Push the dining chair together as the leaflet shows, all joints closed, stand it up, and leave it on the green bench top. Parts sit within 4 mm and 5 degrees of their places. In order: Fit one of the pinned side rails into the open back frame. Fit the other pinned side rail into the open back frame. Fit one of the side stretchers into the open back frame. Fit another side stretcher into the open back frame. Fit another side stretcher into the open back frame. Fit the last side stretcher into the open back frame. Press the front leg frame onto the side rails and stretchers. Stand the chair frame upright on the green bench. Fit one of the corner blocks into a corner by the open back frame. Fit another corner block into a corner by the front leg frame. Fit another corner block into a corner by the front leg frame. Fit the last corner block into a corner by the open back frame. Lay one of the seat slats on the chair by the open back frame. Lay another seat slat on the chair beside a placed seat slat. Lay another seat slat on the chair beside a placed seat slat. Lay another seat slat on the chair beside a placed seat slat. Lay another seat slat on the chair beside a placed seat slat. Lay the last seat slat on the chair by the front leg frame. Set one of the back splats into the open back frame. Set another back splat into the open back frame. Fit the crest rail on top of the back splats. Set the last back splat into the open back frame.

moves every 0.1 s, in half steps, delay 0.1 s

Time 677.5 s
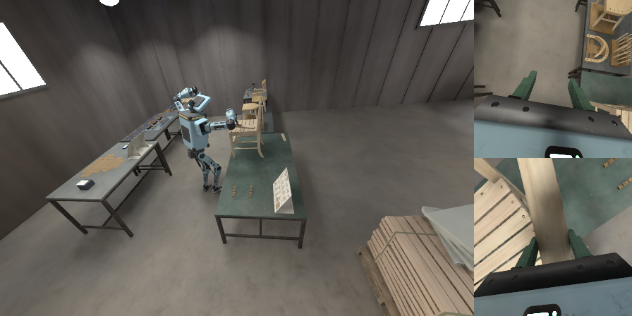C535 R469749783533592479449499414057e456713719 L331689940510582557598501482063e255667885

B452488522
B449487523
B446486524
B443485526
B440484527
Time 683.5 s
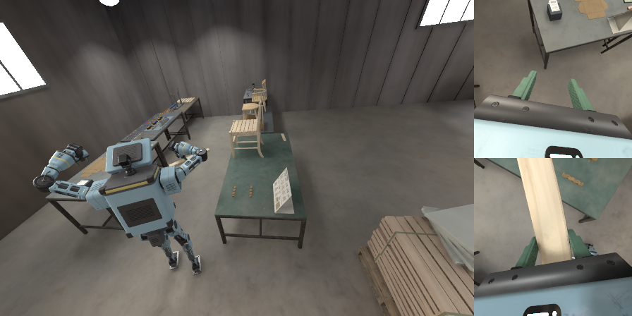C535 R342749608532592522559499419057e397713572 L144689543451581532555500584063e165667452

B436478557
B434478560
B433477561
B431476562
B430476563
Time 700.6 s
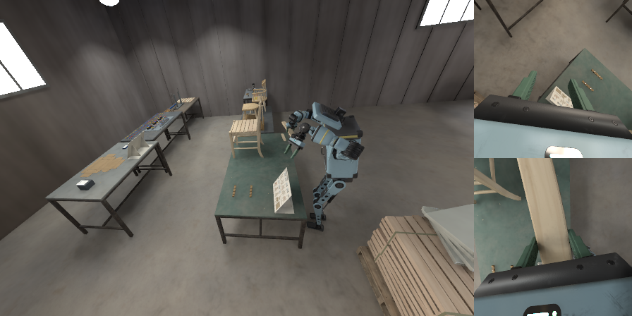C535 R630749713501592539600499500057e695713737 L566689514446582480465500594063e648667480

B518468435
B519465431
B520463427
B521462424
B521461422
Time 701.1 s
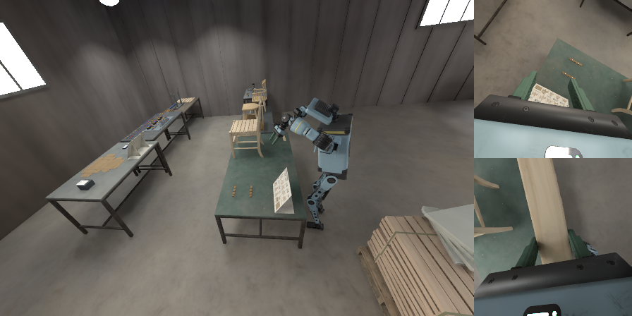C535 R660749748511592537597499474057e730713756 L547689573442582494490500600063e618667520

B521460421
B522458419
B522458417
B522458418
B522459418
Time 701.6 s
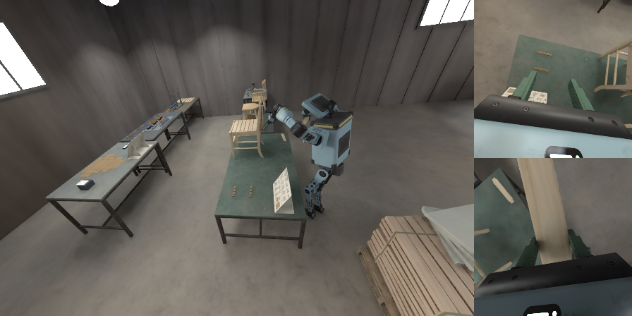C535 R706749779521592532585499447057e774713765 L545689645443582511520501598063e597667573

B522459419
B521460420
B521460422
B520462425
B520463428
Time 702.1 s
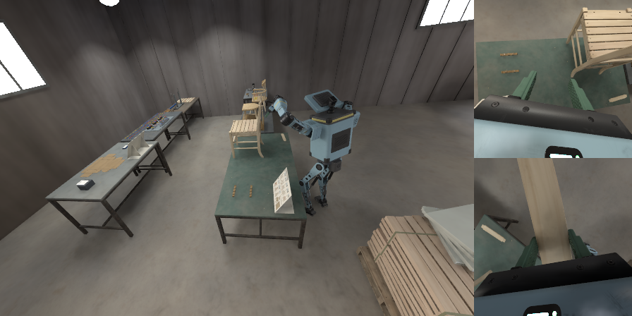C535 R758749794530592525565499424057e819713760 L565689713449582527548501588063e593667629

B519466432
B518468435
B517470439
B516472444
B514474449
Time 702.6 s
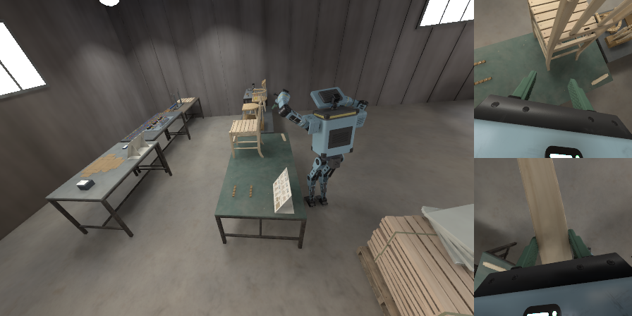C535 R802749794535592517545499411057e852713748 L595689763457582539568501573063e602667673

B513477454
B511481461
B510483467
B508486473
B506490479
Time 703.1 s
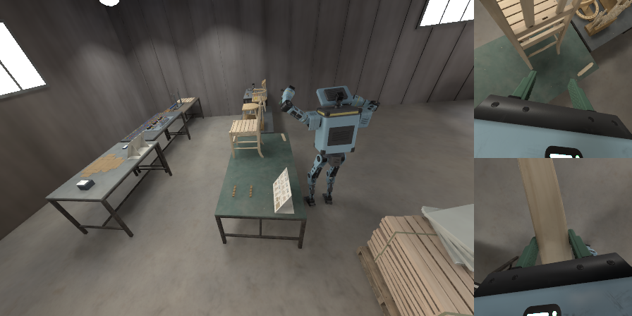C535 R829749789537592511530499405057e870713736 L621689790464581545578501562063e612667698

B504493485
B503496492
B503498498
B507498504
B515496510
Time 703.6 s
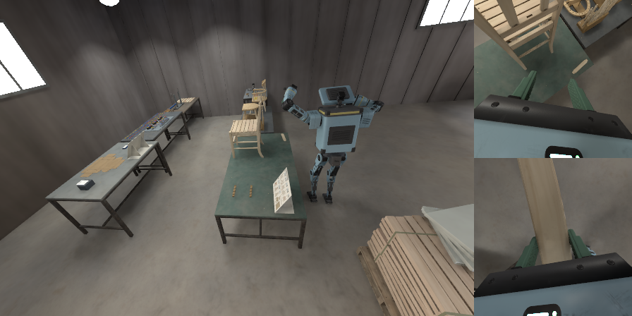C535 R836749787538592510527499404057e874713735 L627689796465581547581500559063e615667704

B525493515
B534490520
B542488525
B548486529
B554485533
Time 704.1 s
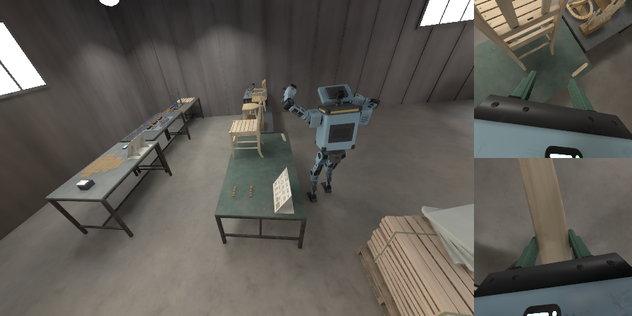C535 R834749810537592512534499406057e876713764 L626689804462581544576500565063e620667712

B559484536
B563483538
B566482540
B567482541
B567482541
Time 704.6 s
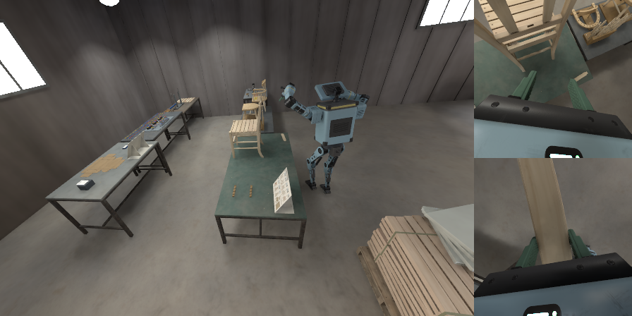C535 R826749855535592517547499412057e874713816 L621689819456581538567500575063e628667728

B567482541
B566482540
B561483537
B557485534
B552486532
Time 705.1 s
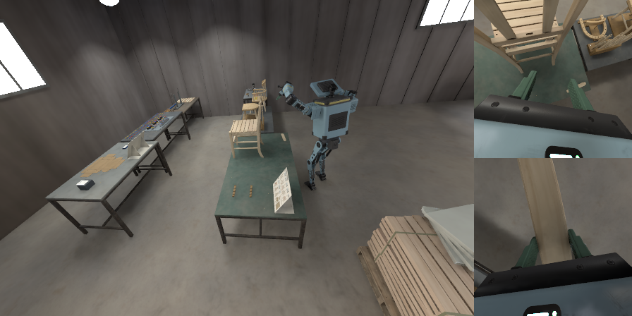C535 R812749900532592522559499419057e865713868 L613690835451582531555501584063e634667745

B546487528
B539489524
B530491519
B522493514
B513496508
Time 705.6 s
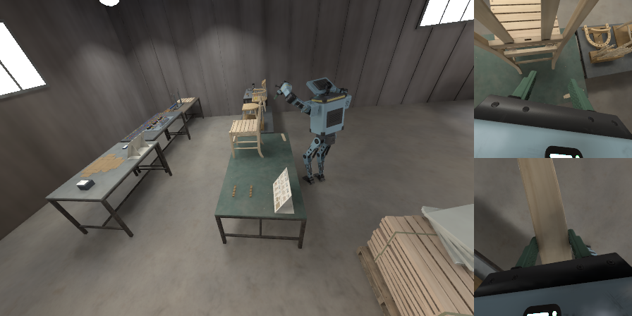C535 R799749927530592525566499425057e856713896 L607690843449582527547501588063e637667754

B505499503
hold
hold
hold
hold
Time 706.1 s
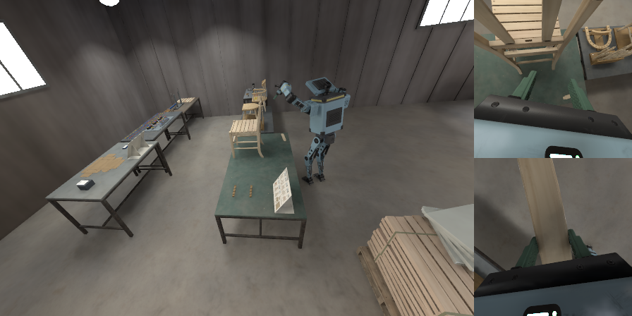C535 R797749928529592525567499426057e855713898 L607689843448581527546500589063e637667755

hold
hold
hold
L487528491507492498507
L472558484512484497500
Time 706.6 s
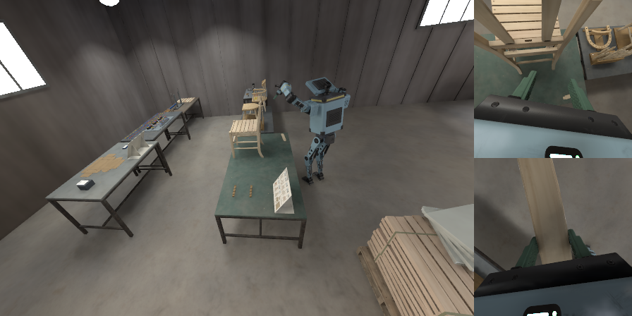C535 R797749929529592525567499426057e855713898 L607690843448581527546500589063e636669754

L466574482518478496500
L467574484519476494500
L471574486520476493500
L471574489520474493500
L471574492521474491500
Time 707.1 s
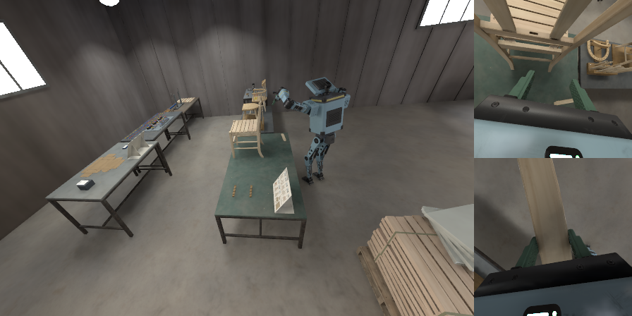C535 R797749929529592525567499426057e855713898 L598709839447580529526482595070e627687748

L473574493521474491500
L477570498521476491500
L480566500519478491500
L482568504520478490500
L482576504522476486500
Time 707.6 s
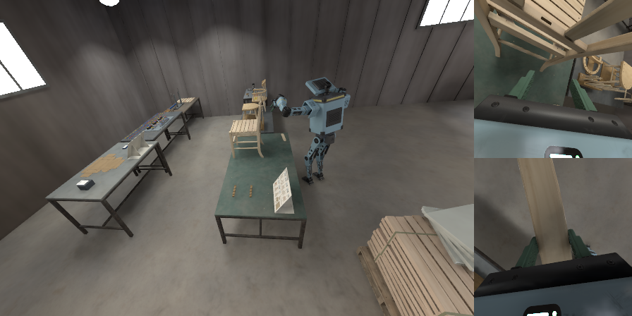C535 R797749929529592525567499426057e855713898 L591728838447578533502462592070e624704745

L482582507522476484500
L483584510523476482500
L488584516523476482500
L491580519523476482500
L495580524523476479500
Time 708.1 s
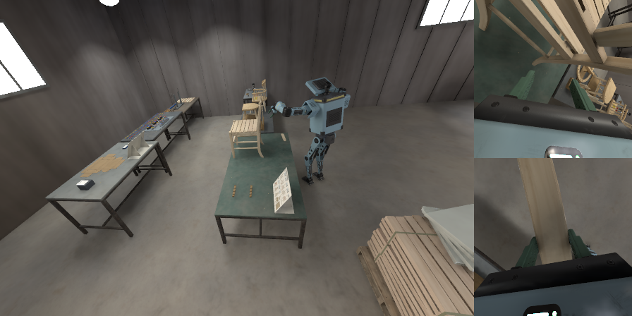C535 R797749929529592525567499426057e855713898 L587750842452579539475445580070e624705745

L498580526521476478500
L503580530519478477500
L505578534519478477500
L510578537519478477500
L516578539519480474500
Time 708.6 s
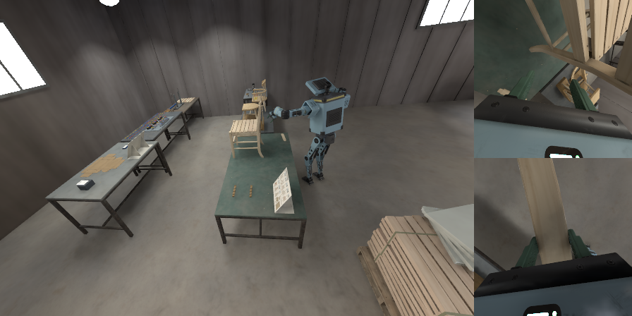C535 R797749929529592525567499426057e855713898 L588772850460580544447440560070e620717751

L519576541517480473500
L523576544514478473500
L527576547513478472500
L532574548511480471500
L535572550511480471500
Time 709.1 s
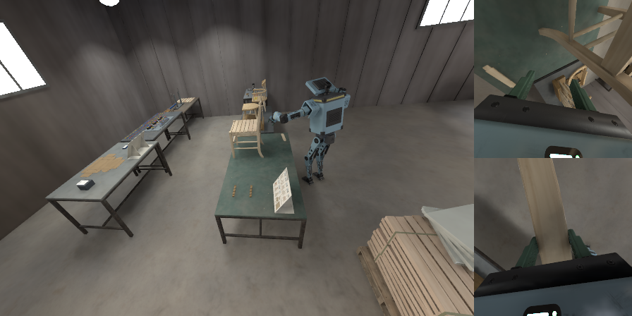C535 R797749929529592525567499426057e855713898 L594792862472583549423450539070e620735761

L541570552510480470500
L546568553508480469500
L550568554505480469500e517558552
L554566554502480470500
L560564556501478468500
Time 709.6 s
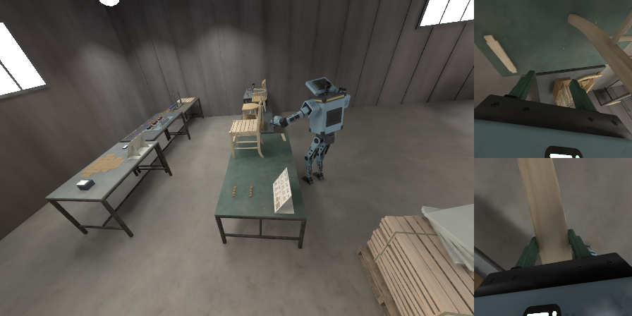C535 R797749929530592525567499426057e855713898 L606811876486585550406473520070e624753775

L562562555500478470500
L566562555498480472500
L572562555498486479500
L573560556498490486500
L574556554499494492500
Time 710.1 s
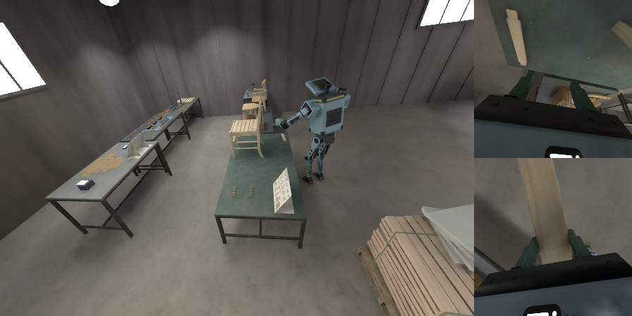C535 R797749929529592525567499426057e855713898 L624828891500588548400498504070e634767791

L573552553
L577554551
L576548548
L574544544
L571540542
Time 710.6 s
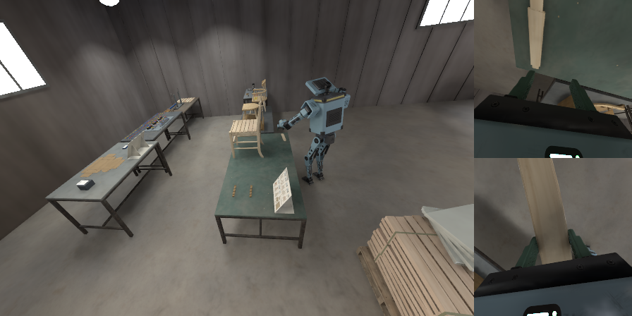C535 R797749929529592525567499426057e855713898 L644842905501588548400500502070e648776805

L566538538
L561534532
L537520520
hold
hold
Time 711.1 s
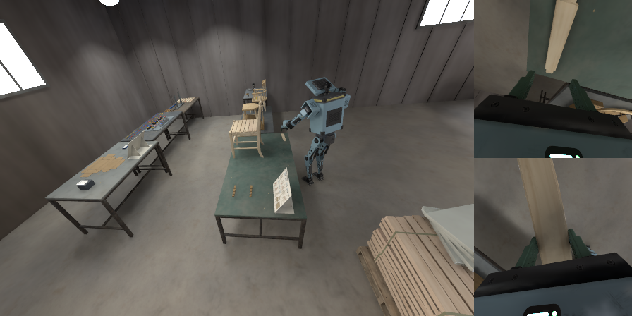C535 R798749929529592525567499426057e855713898 L658850913501588548400500502070e657779813

L500500497
R500502500 L501504498
R499518502498500499500e500514507 L503522492498500499500e501518498
R499540502497500498500e500532517 L507546488496500499500e503548492
R499556502497500498500e501544523 L505564486496500499500e504572491
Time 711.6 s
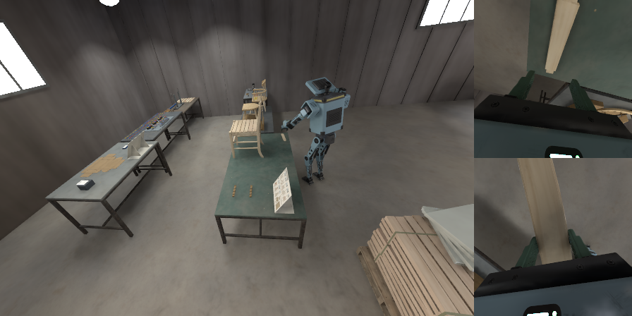C535 R797752929530592524567498426057e855716899 L658854912501588547400501502070e658783812

R500550500e505542521 L501554498e503574492
R501536498e505532516 L495536506e501564496
R501532496503500500500e505530514 L497530508e500560497
R500524497e503530512 L495520511503500502500e498560496
R501508498503500500500e502526511 L493506512504500501500e495556494
